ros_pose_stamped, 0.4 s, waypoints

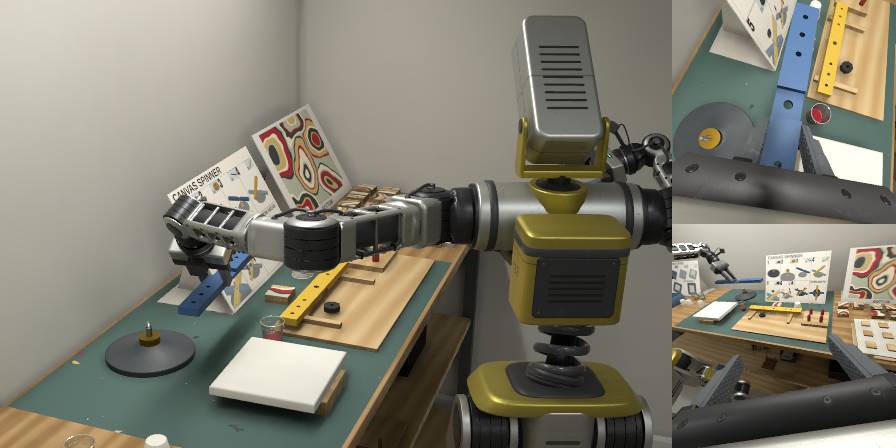R 465 -139 275, 0 94 -34, 99 4 11, 110. L 141 622 175, 56 -16 -81, -27 -96 0, 39. Base. Camera -1421 424 877, 94 -2 -35, -2 -100 1
right_pose: {position: {x: 0.4652, y: -0.1395, z: 0.2755}, orientation: {x: -0.545, y: -0.612, z: -0.428, w: 0.381}}
right_gripper: {position: 0.1100}
left_pose: {position: {x: 0.1410, y: 0.6224, z: 0.1755}, orientation: {x: 0.943, y: -0.131, z: 0.302, w: 0.043}}
left_gripper: {position: 0.0392}
base: {forward: 0.0000, left: 0.0000, turn_left: 0.000}

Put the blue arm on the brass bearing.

right_pose: {position: {x: 0.4652, y: -0.1395, z: 0.2754}, orientation: {x: -0.545, y: -0.612, z: -0.427, w: 0.381}}
left_pose: {position: {x: 0.0896, y: 0.7187, z: 0.1630}, orientation: {x: 0.951, y: 0.048, z: 0.304, w: -0.015}}
left_gripper: {position: 0.0002}
base: {forward: 0.0000, left: -0.0001, turn_left: 0.000}
